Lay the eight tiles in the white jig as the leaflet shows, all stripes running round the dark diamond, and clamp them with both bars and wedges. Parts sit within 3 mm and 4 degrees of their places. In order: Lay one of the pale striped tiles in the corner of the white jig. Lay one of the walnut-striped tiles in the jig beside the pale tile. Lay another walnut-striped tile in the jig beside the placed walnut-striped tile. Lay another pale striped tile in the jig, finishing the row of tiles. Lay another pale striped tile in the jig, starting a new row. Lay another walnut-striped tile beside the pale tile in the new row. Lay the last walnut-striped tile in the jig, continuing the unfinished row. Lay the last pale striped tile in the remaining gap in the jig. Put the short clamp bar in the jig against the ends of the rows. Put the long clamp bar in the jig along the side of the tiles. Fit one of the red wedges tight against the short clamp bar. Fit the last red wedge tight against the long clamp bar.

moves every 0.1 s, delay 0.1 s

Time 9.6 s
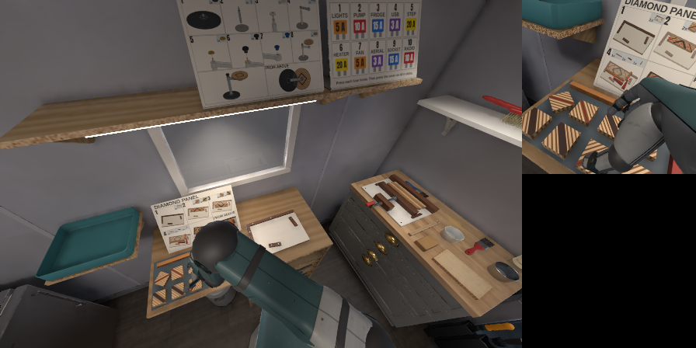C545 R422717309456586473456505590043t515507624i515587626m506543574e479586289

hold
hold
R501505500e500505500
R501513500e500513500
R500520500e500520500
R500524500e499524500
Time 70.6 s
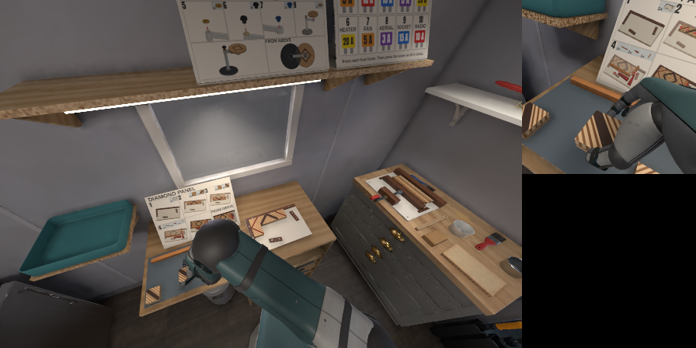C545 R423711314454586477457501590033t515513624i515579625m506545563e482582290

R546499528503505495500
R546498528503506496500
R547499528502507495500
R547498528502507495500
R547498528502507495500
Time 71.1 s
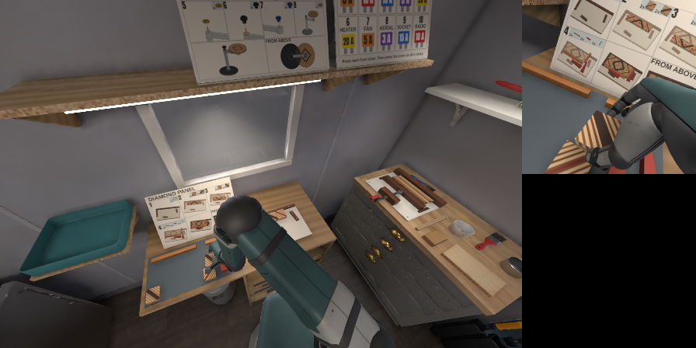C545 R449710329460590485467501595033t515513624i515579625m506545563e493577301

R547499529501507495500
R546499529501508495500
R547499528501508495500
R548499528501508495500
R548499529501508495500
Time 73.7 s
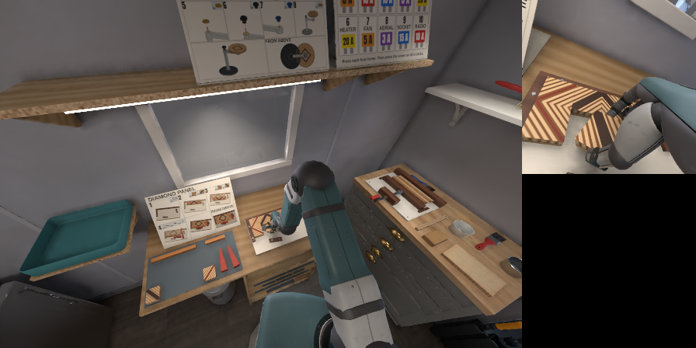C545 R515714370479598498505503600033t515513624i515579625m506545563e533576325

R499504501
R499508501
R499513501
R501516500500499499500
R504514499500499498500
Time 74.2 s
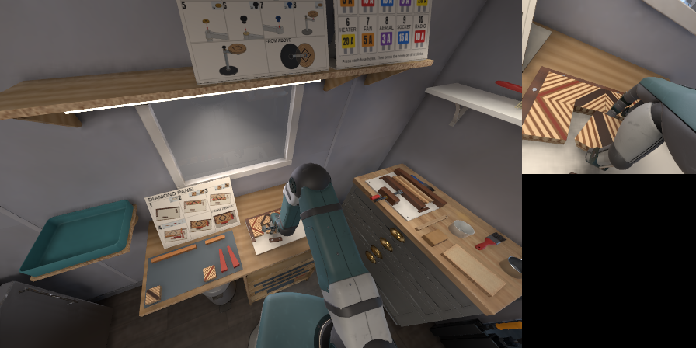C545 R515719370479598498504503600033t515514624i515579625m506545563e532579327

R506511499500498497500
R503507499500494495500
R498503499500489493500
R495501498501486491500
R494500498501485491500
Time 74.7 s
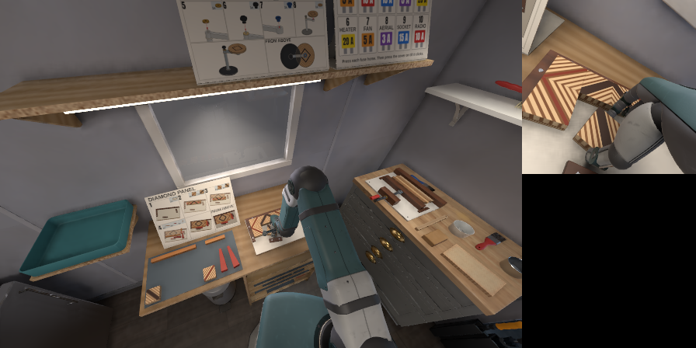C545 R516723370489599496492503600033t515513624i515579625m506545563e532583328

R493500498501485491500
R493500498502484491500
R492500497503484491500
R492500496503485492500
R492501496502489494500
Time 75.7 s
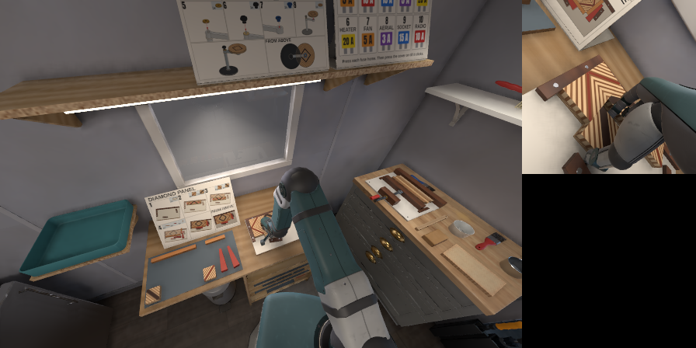C545 R510723367512599502455503589036t515511624i514581625m506545563e526583326

Rt500496500
hold
Rt500497500
Rt500496500
R500499499502500501500t501496500
R501497498505500502500t501495500
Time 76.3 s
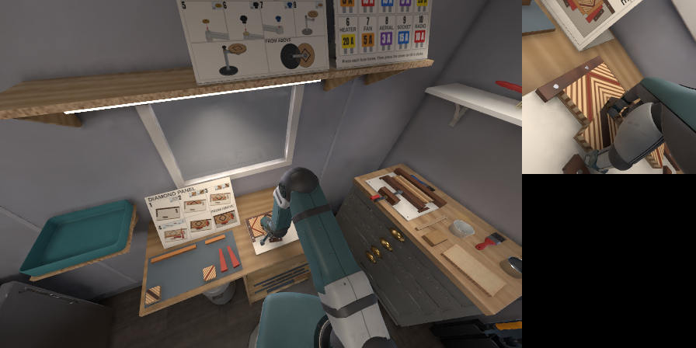C545 R510723367511599503455502589040t514509625i514584625m506545563e526583326

R502496497510501504500
R503495497514501505500t501497500m500500501
R505495499515502506500t500501500m500499504
R506496501513503506500t500502500i501500500
R503498503508503504500m500499505
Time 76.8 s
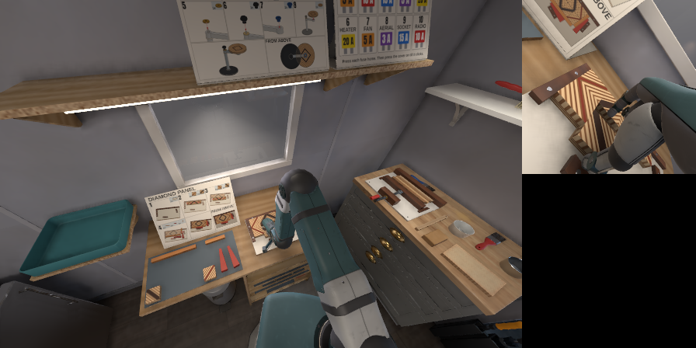C545 R511720367503597523458480588042t516506624i514585625m506544566e526585328

R499501506504501503500t500502500m500500504
R496503508m500500505
R495503510
R495502509
R497502506
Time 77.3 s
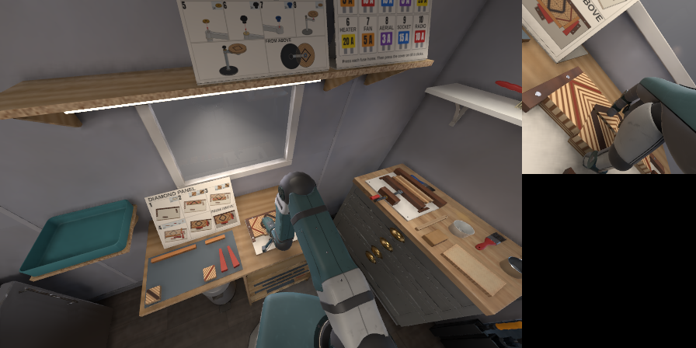C545 R509721372500596529460474588040t515508624i515584625m506543572e526589329

R498501502
hold
R500500500
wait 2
R501498498
R501495497
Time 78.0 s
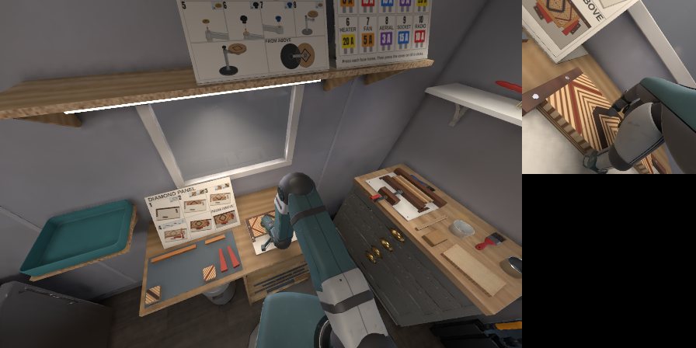C545 R509721372500596529460474588040t515508624i515584625m506543572e525590329

R498487495500499500500
R492480493500497499500m500500501
R480480487499493497500
R468484481499489496500m500500501
R461492476500486495500m500500501
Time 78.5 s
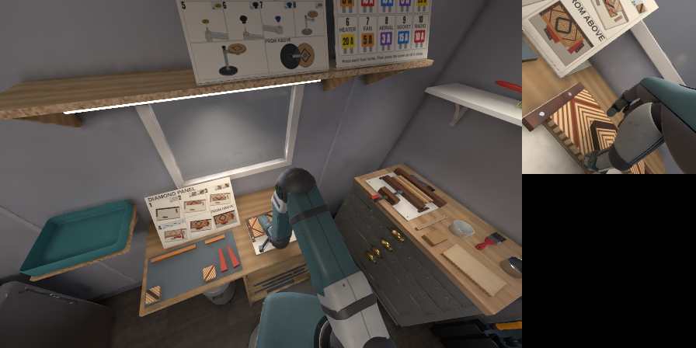C545 R501712366501596528450476583040t515509624i515584625m506543573e521580323

R457497473501484495500
R454500472501484496500
R454500472500484496500i500501500
R454500472500484495500
R454499472501483496500
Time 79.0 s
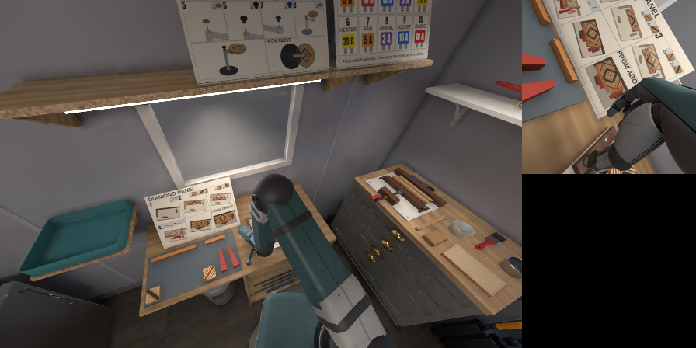C545 R478712352501596530425481564040t515509624i515585625m506543574e506578314

R454500471501484496500
R454500471501484496500t500499500
R454500471502484496500
R454500470502484496500
R454500470502485496500
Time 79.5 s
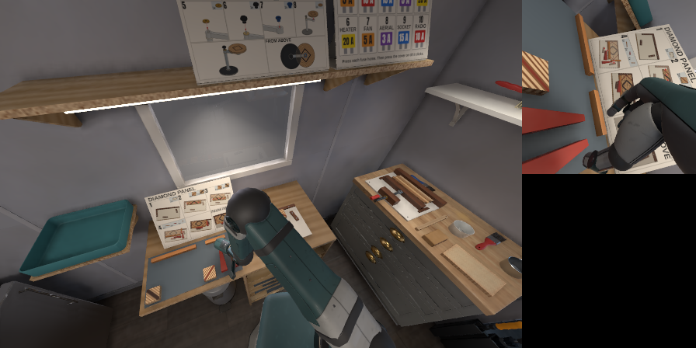C545 R453712337500594533408487537041t515508624i515585625m506543574e493578302

R455500471502485497500i500501500
R455500471502486497500
R455499470502486497500
R455499470502486497500
R455500470503486496500
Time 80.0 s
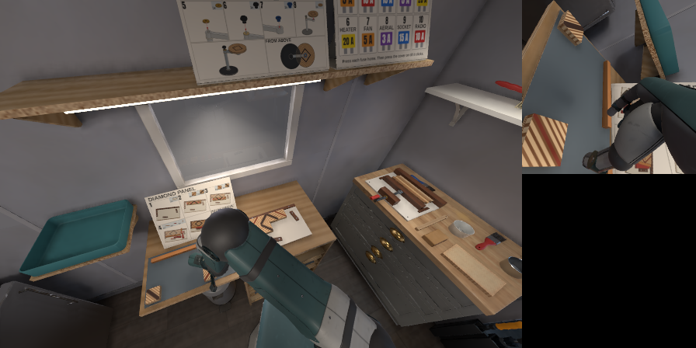C545 R428712322496593537401492510041t515508624i515586625m506543574e483580290

R455500471503486497500
R455500471503487497500
R456500470502488497500
R456500470503488497500t500499500i500501500
R456499471503488498500
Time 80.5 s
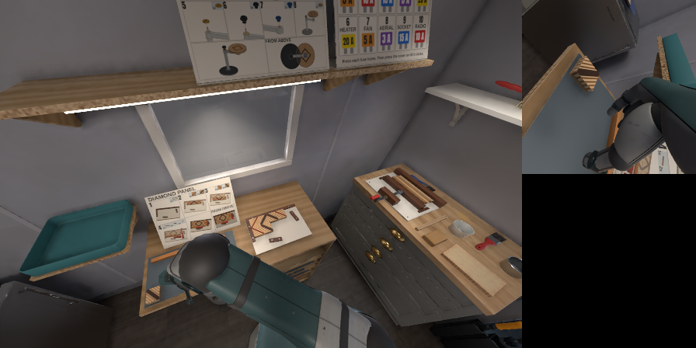C545 R404712306493591541401499485042t515508625i515586625m506543574e475585279

R457501471503489498500
R460505473503490498500
R465510476503491498500
R477513483502493499500
R488512490501496500500
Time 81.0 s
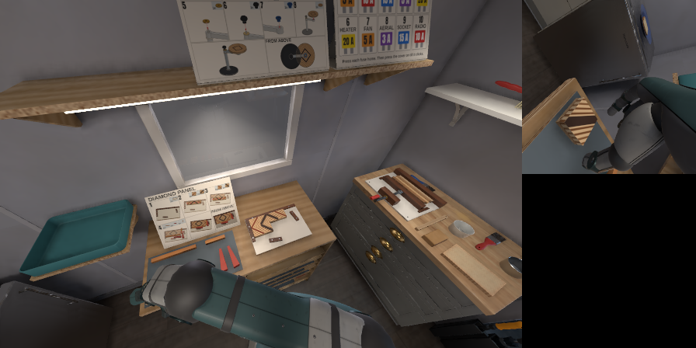C545 R384716294490589544406505467042t515507625i515587625m506543574e469597271

R495507496
hold
R500500499500500500500
hold
hold
R500505500
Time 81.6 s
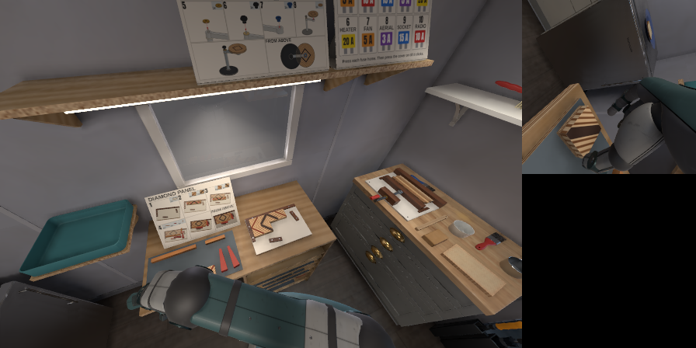C545 R383718293489589544406505466042t515507625i515587625m506543574e469599270

R500512501i500499500
R501517501
R501518500t500504500i500495500
R500514500i500495500
R500507500i500495500
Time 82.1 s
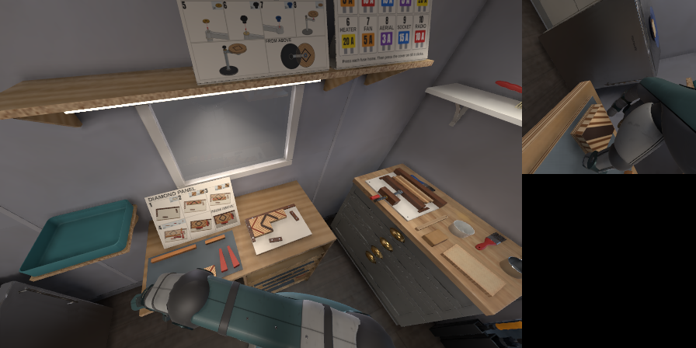C545 R383726293489589544406505466038t515510625i515583625m506543574e468606271

Rt500504500i500495500
hold
R500500500t500503500
Rt500502500i500497500
Rt500506499i500492499m500500498
Rt501511499i501488499m500500497
Rm500500497
Rt501513499i502487499m500500497
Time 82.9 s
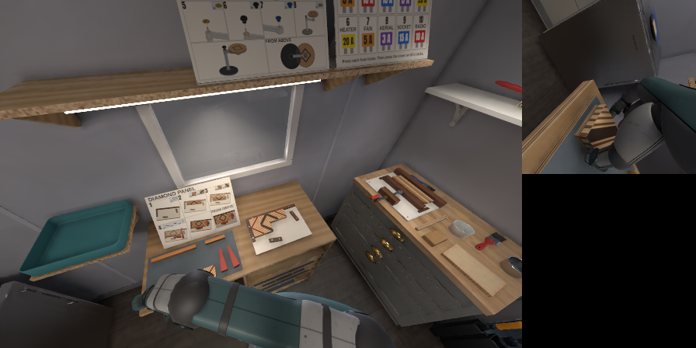C545 R383726293489589544406505466033t515512624i515578625m506543572e467607271

Rm500500497
R501496500m500500497
R501490500i501488498m500500497
R504479502499501500500
R509471505498503500500t500511499i500489498m500500497
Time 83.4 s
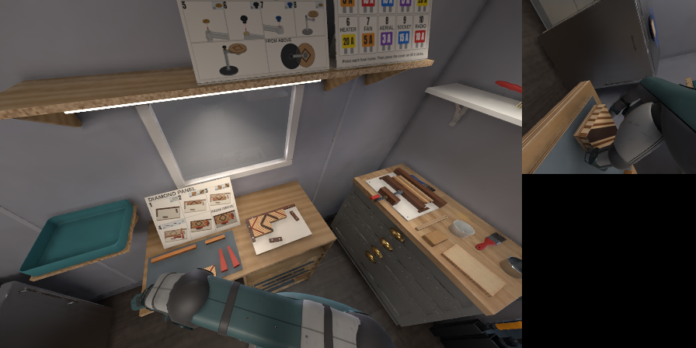C545 R384722294489589544406505467033t515512624i516577626m506543567e468602271

R520471512498505500500m500500497
R532477518497507499500i501490499
R540487523497509499500m500501498
R544495526497510500500
R546498527497511500500
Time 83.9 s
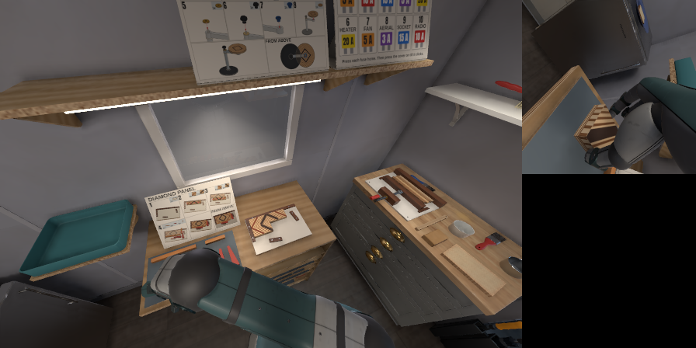C545 R398712302495591541402504479033t515513624i515578626m506544563e473588275

R546499527496512499500
R547499528497512499500
R547499528497512500500
R546499528497512500500
R546499528497513500500
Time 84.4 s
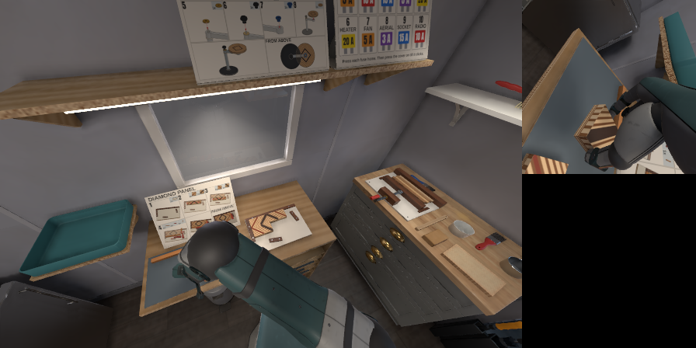C545 R426711317504594535400503503033t515513624i515578626m506545563e482578287

R547499528497513500500t501512499i500488498
R548499528497514500500
R547499529497514500500
R547500529497514500500
R547499528497515500500t501511499i502490499
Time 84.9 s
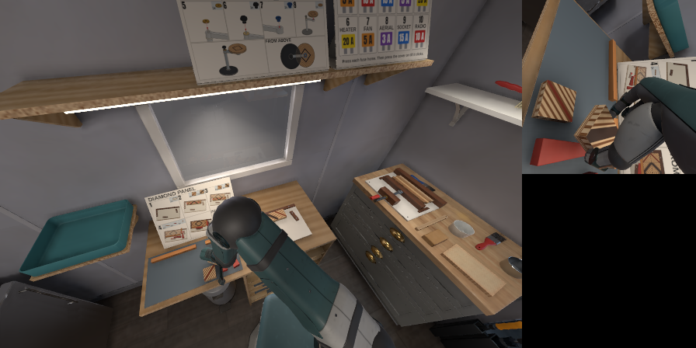C545 R452711331511596527404503529033t515512624i514577625m506545563e492574298

R548499528497516501500
R548499528498516501500t501510499
R548499528498516501500t501511499
R548499529498516501500t501512499
R549499529498516501500t500512499i501489499
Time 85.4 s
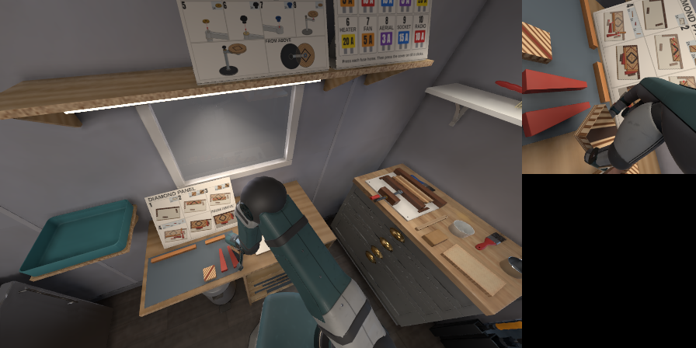C545 R477711346516597518418503557033t516512624i515578625m506545563e506571309

R549499528498517501500
R549499528497517501500
R549499528498517501500
R549500527498517501500
R549500527498517502500t501510499i501490498
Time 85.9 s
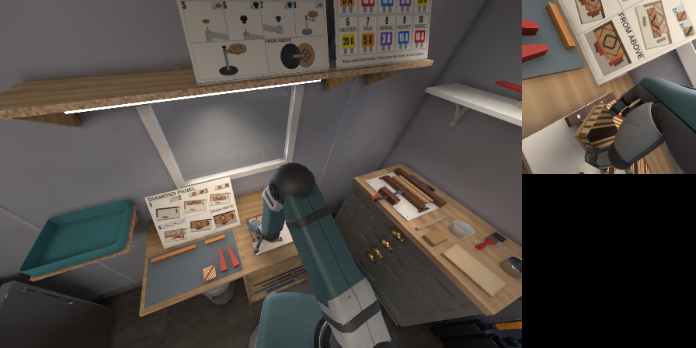C545 R501710359517598508437504578033t515513624i515578626m506545563e519571317

R549500527499516502500
R547503526499515501500
R543507523498514501500t501512499i501489499
R531509517499510501500t501513499i501488499
R518510510500506501500
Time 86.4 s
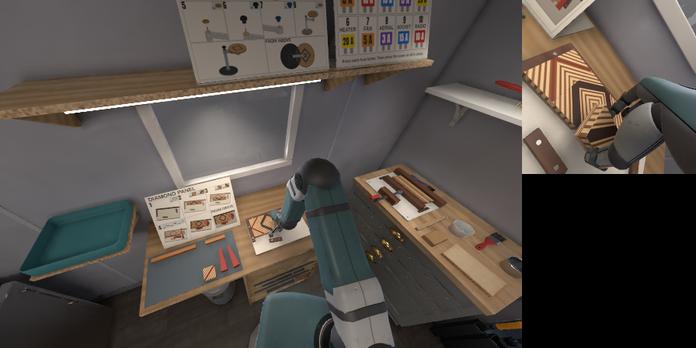C545 R525713372514599500463505593033t515513624i516578625m506545563e536574324

R509506504i501487498
R503502501
hold
Rt501511499i501488499
R501500500
R501504500500501500500
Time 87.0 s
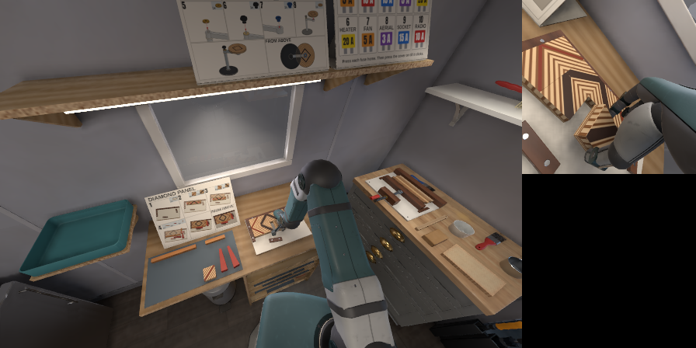C545 R527715373514599500465505594033t516513625i516578626m506545563e537576326

R502508500499502501500t500510499i500489498
R501512500i500490498
R500515500t500509499i500491498
R496514499500500501500
R493511497t500511499i501490499
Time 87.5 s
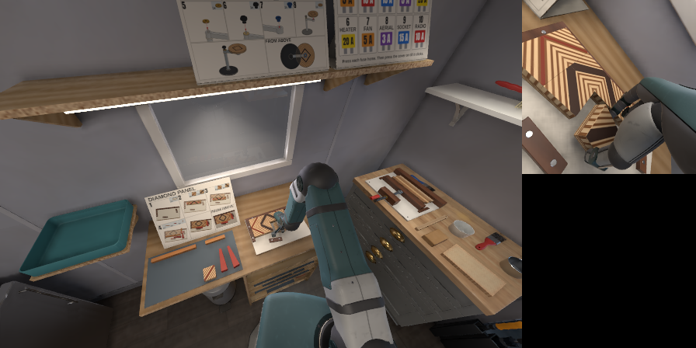C545 R527721373513599499467506594033t516512624i515578625m506545563e537580328

R493506496500500501500t501513499i502488499
R493502497t500510499i501491499
R495500498499500501500t500503500i500497500
R497500499t500499500i499501500
Rt500497500i500503500
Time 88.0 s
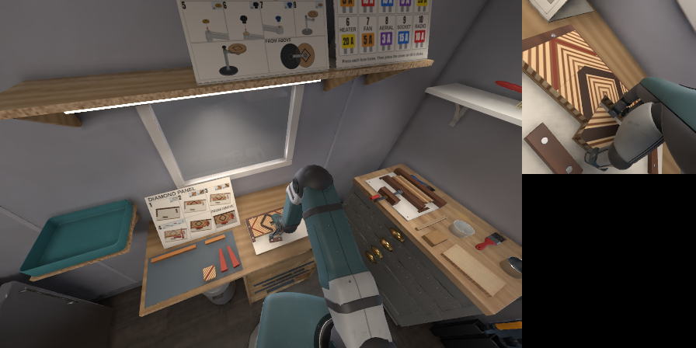C545 R524723372511599498467506594034t515512625i514579625m506545563e535583329

R499500500502500501500t500495500i500504500
R500499499506500501500
R501497497510500502500t500499500i500503500m500499503
R502496497514500503500m500500506
R504496498516500503500i501502500m500500506
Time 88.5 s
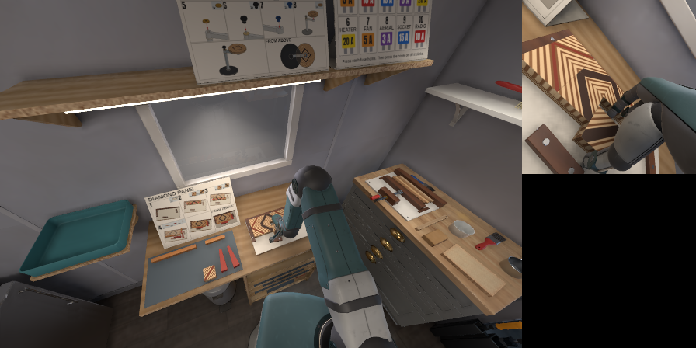C545 R524722372508599512467491594040t515508625i514583625m506544566e535584329

R505497499515500502500t500501500i501501500m500500506
R505497501512500501500m500499505
R501499504507500500500m500500504
R497500507
R495501509500500501500m500500501
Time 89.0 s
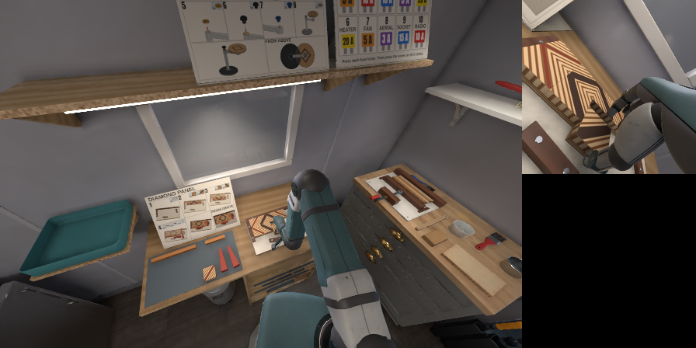C545 R525721374506595529467474591040t515509624i515584625m506544573e535589331

R494501510
R495501508
R496501505
R498500503500500500500
hold
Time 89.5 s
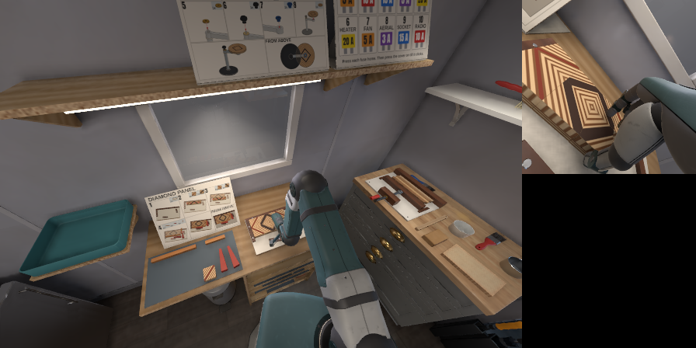C545 R523721377505596529467474591040t515509624i515584625m506543574e534590331

R500500500
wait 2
R501498499t500501500
R501495497
R498487495499501501500
R493480492499501503500
R483480485498500505500
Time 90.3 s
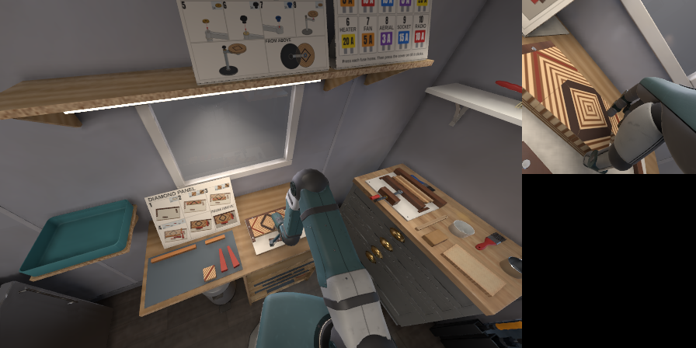C545 R522718376505596528468475591039t515509625i515584625m506543574e534587330

R472484479496499507500t500499500i500501500
R464491474495498508500
R460497471494498508500
R459500470494497508500
R458500470494497508500
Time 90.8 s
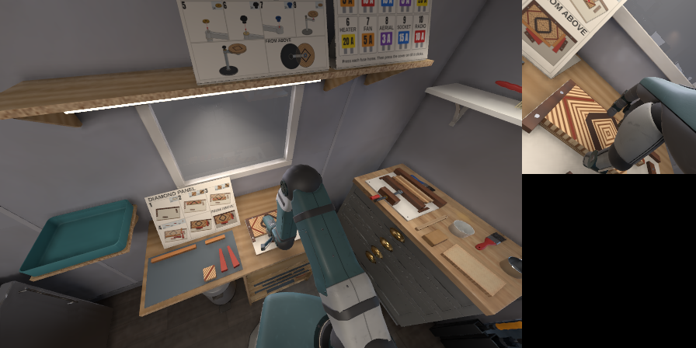C545 R505712363490598520469478592040t515508625i515585625m506543574e522578323

R458500470494497508500
R458500470493496507500t500499500i500501500
R458500470493496507500
R458500469493496507500
R457500469492496506500
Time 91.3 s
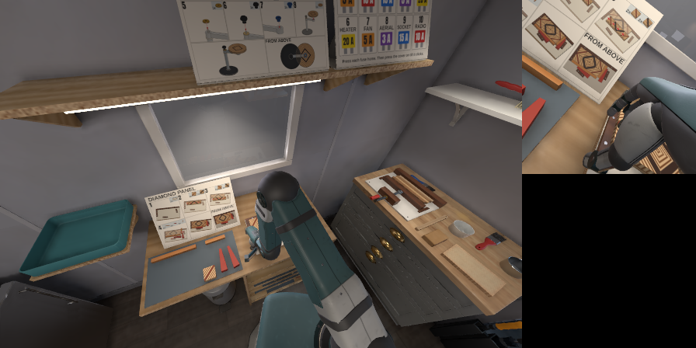C545 R482712346476597507465485593041t515508625i515586625m506543574e507578314

R457500470492497506500
R458500470492497506500
R458500469492497505500t500499500i500501500
R457500469492497504500
R458501470492497504500
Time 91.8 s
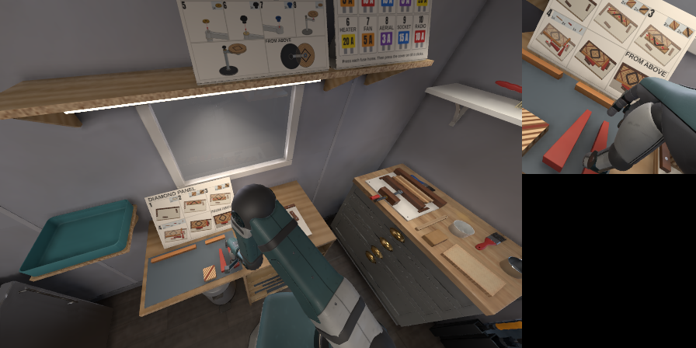C545 R459712329467594491461495592042t515507625i515586625m506543574e494577303

R461506472492498503500
R466511475493499503500
R477513483495500502500
R488512491497501501500
R496507496498501501500
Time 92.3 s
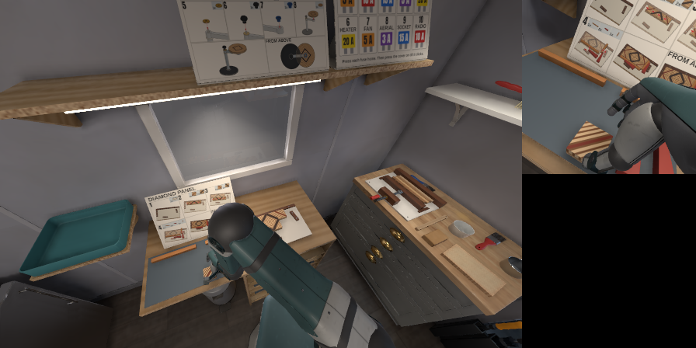C545 R442716317463590479459504591043t515507625i515587625m506543574e486581296

hold
R500500499
hold
R500501500
R500506500
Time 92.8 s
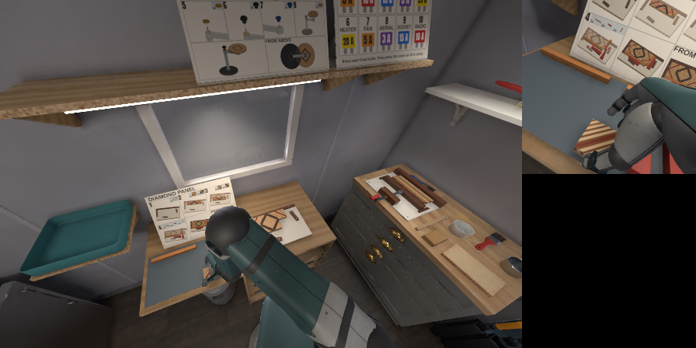C545 R441718316462590478460505591043t515507625i515587625m506543574e485583296

R500511500i500499500
R500516500
R500518501t500504500i500495500
R500514500i500495500
R500507500i500495500
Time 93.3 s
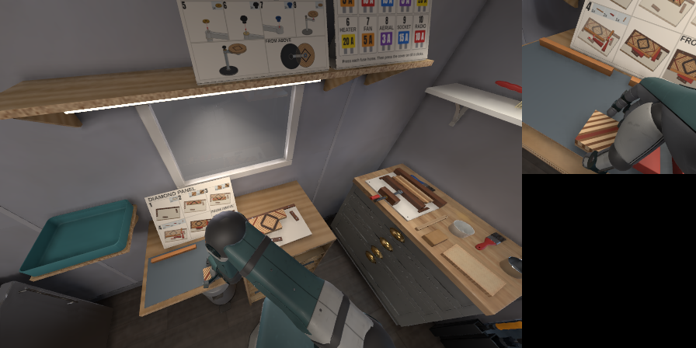C545 R440726316462590478459505591038t515510625i515583625m506543574e483591297

R501503500t500503500i500495500
Rt500503500
Rt500503500
Rt500502500i500497500
Rt500506499i501493499m500500498
Rt500511499i501488499m500500497
Rt501511499m500500497
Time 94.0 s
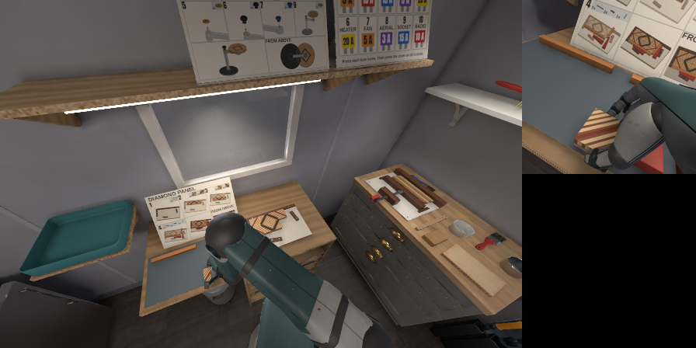C545 R441726316462590478459505591033t515512624i515578625m506543573e483592298

Rt501513499i501487499m500500497
Rm500500497
R500499500m500500497
R500495500i501488498m500500497
R501489500500499499500
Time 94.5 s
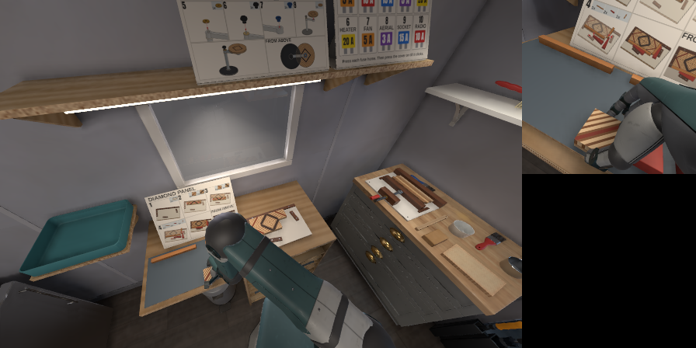C545 R441726316462590478459505591033t515512624i515577626m506544568e483591298

R504479502501499499500t501511499i501489498m500500497
R509471505502499498500m500500497
R520472512502500497500
R531477519502503496500t501513499m500501498
R538486524503504496500i501488499
